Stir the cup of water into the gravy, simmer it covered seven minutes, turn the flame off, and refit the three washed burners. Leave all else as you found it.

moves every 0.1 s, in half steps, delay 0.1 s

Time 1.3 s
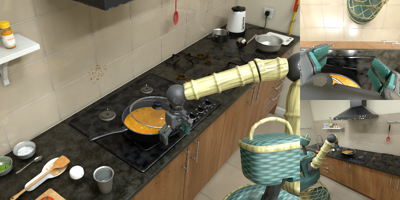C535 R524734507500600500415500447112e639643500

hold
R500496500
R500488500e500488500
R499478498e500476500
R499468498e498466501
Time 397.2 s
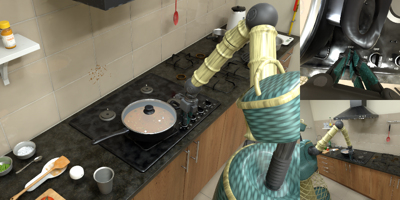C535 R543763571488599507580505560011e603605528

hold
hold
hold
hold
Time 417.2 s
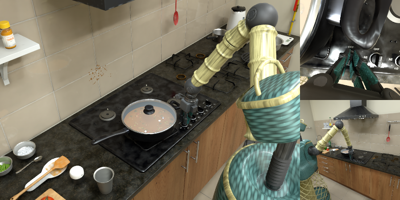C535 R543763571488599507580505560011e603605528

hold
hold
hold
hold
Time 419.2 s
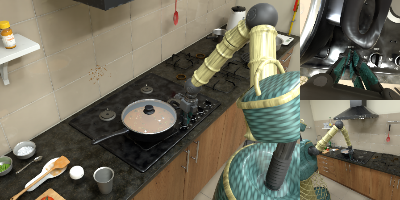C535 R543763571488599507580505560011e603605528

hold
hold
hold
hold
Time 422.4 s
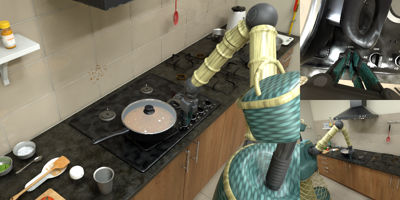C535 R543763571488599507580505560011e603605528

hold
hold
hold
hold
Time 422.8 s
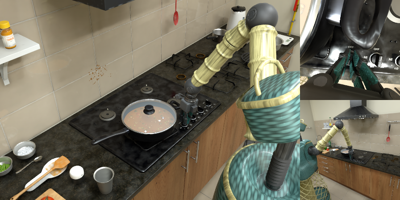C535 R543763571488599507580505560011e603605528

hold
hold
hold
hold
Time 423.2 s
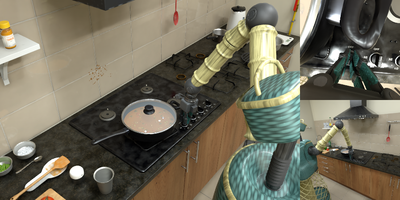C535 R543763571488599507580505560011e603605528

hold
hold
hold
hold
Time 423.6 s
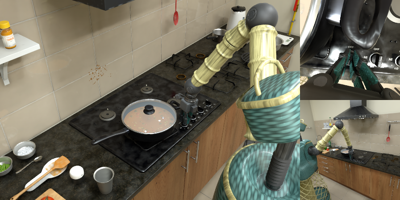C535 R543763571488599507580505560011e603605528

hold
hold
hold
hold
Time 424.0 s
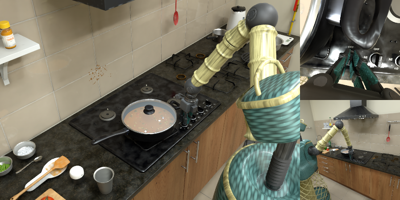C535 R543763571488599507580505560011e603605528

hold
hold
hold
hold
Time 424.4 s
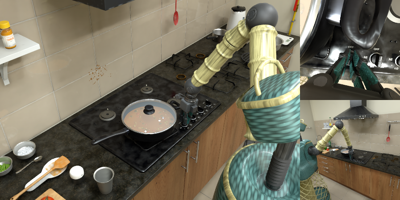C535 R543763571488599507580505560011e603605528

hold
hold
hold
hold
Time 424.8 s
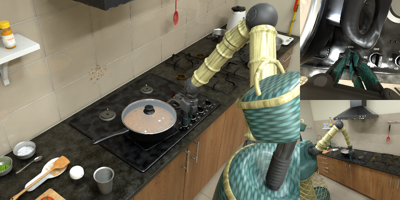C535 R543763571488599507580505560011e603605528

hold
hold
hold
hold
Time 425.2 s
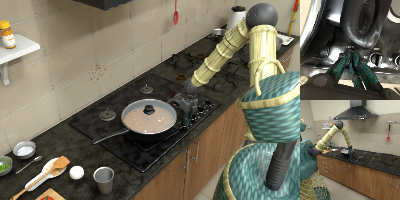C535 R543763571488599507580505560011e603605528

hold
hold
hold
hold
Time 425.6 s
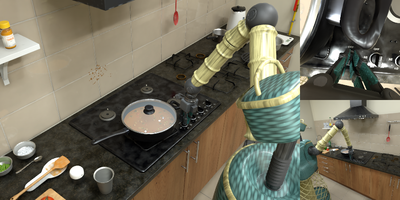C535 R543763571488599507580505560011e603605528

hold
hold
hold
hold
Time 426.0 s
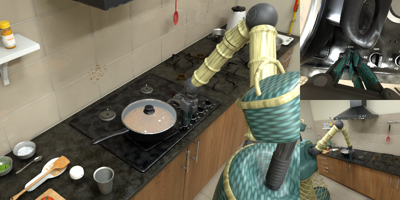C535 R543763571488599507580505560011e603605528

hold
hold
hold
hold
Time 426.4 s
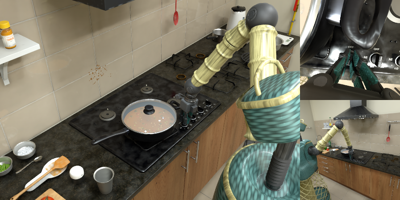C535 R543763571488599507580505560011e603605528

hold
hold
hold
hold
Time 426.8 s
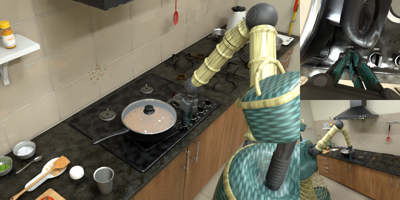C535 R543763571488599507580505560011e603605528

hold
hold
hold
hold
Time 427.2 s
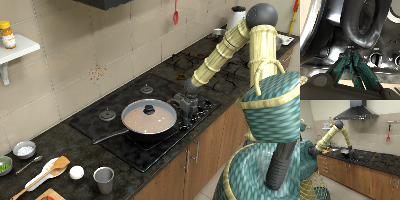C535 R543763571488599507580505560011e603605528

hold
hold
hold
hold
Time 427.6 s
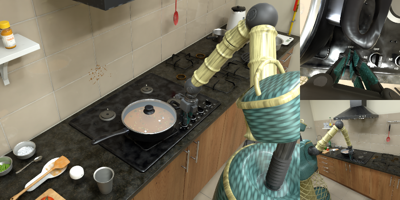C535 R543763571488599507580505560011e603605528

hold
hold
hold
hold
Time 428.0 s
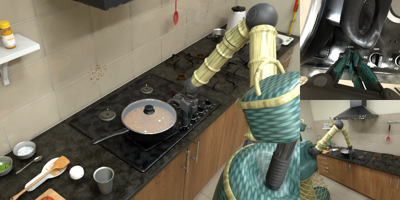C535 R543763571488599507580505560011e603605528

hold
hold
hold
hold
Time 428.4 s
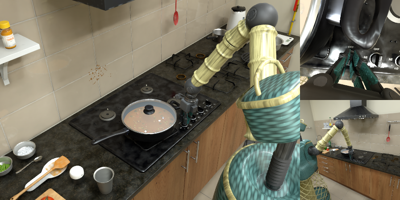C535 R543763571488599507580505560011e603605528

hold
hold
hold
hold
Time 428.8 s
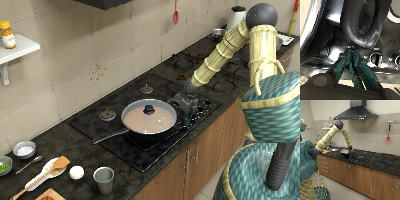C535 R543763571488599507580505560011e603605528

hold
hold
hold
hold
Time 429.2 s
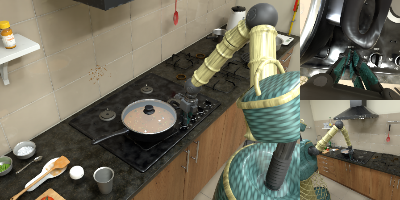C535 R543763571488599507580505560011e603605528

hold
hold
hold
hold
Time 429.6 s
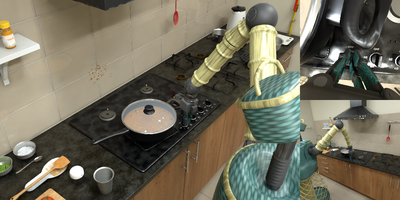C535 R543763571488599507580505560011e603605528

hold
hold
hold
hold
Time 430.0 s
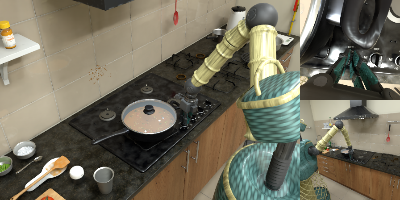C535 R543763571488599507580505560011e603605528

hold
hold
hold
hold
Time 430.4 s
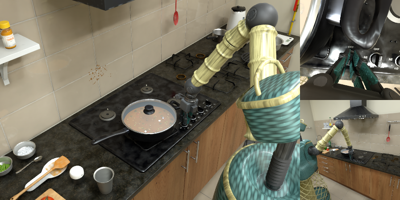C535 R543763571488599507580505560011e603605528

hold
hold
hold
hold
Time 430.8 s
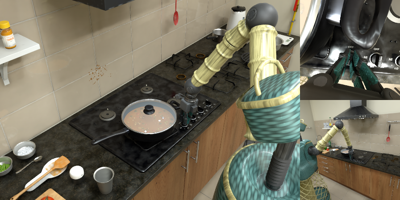C535 R543763571488599507580505560011e603605528

hold
hold
hold
hold
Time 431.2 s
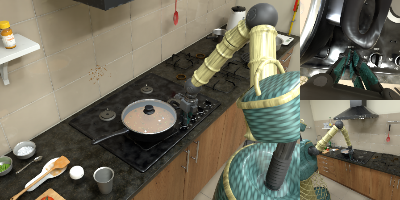C535 R543763571488599507580505560011e603605528

hold
hold
hold
hold
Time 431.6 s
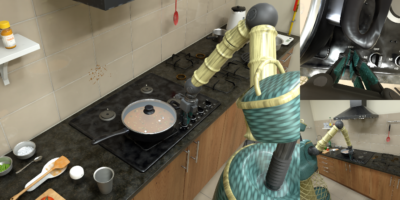C535 R543763571488599507580505560011e603605528

hold
hold
hold
hold
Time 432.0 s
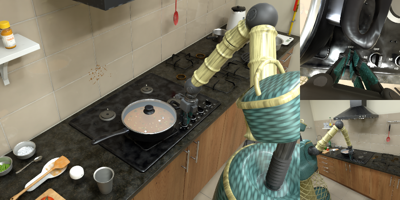C535 R543763571488599507580505560011e603605528

hold
hold
hold
hold
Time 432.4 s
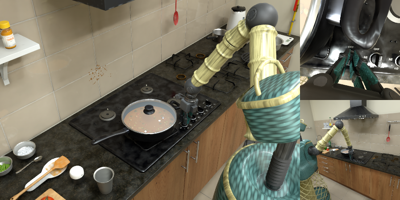C535 R543763571488599507580505560011e603605528

hold
hold
hold
hold
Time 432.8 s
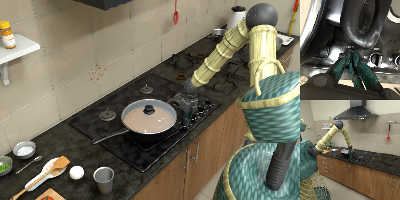C535 R543763571488599507580505560011e603605528

hold
hold
hold
hold
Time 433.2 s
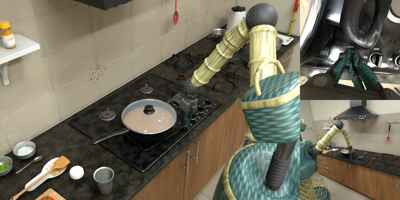C535 R543763571488599507580505560011e603605528

hold
hold
hold
hold
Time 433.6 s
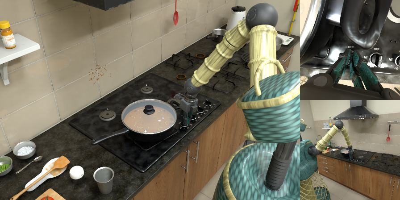C535 R543763571488599507580505560011e603605528

hold
hold
hold
hold
